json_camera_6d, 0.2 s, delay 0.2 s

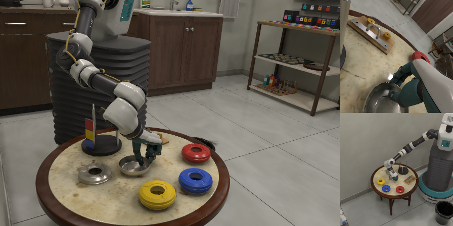R -80 152 954, -3 91 40, 70 -27 66, 14, tips 15 33 125, 24 61 125, 7 61 125, -10 40 66, -21 39 60. Base. Camera 1030, 6 -92 -38
{"arm": {"position": [-0.080, 0.152, 0.954], "rotation": [-0.715, -0.304, 0.629, 0.698, -0.266, 0.665], "gripper": 0.014, "thumb": [0.015, 0.033, 0.125], "index": [0.024, 0.061, 0.125], "middle": [0.007, 0.061, 0.125], "ring": [-0.010, 0.040, 0.066], "little": [-0.021, 0.039, 0.060]}, "base": [0.000, 0.000, 0.000]}

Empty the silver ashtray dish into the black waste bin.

{"arm": {"position": [-0.081, 0.156, 0.956], "rotation": [-0.715, -0.304, 0.630, 0.698, -0.264, 0.665], "gripper": 0.012, "thumb": [0.014, 0.035, 0.124], "index": [0.024, 0.058, 0.125], "middle": [0.007, 0.059, 0.125], "ring": [-0.010, 0.040, 0.066], "little": [-0.021, 0.039, 0.059]}, "base": [0.000, 0.000, 0.000]}
